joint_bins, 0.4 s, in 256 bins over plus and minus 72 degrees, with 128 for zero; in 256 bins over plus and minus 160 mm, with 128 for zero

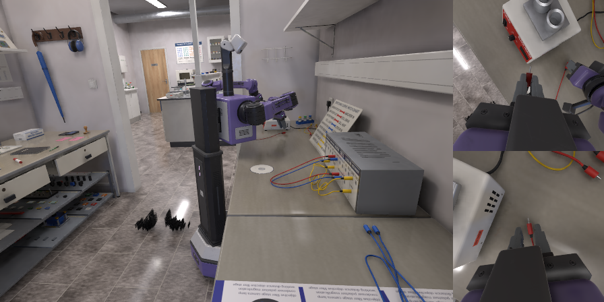R joints 98 -9 77 65 -76 -86 101, 566 140 57, 43 2 -90, 4 -100 0, 26. L joints 154 69 43 130 -60 -96 99, 456 287 184, 40 12 -91, 27 -96 -1, 11. Torso joints 628. Base. Camera -628 -1307 486, 42 85 -31, 89 -46 -6

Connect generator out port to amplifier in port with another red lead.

124 127 125 126 123 132 129 71 128 128 128 128 128 128 128 0 128 128 128 128
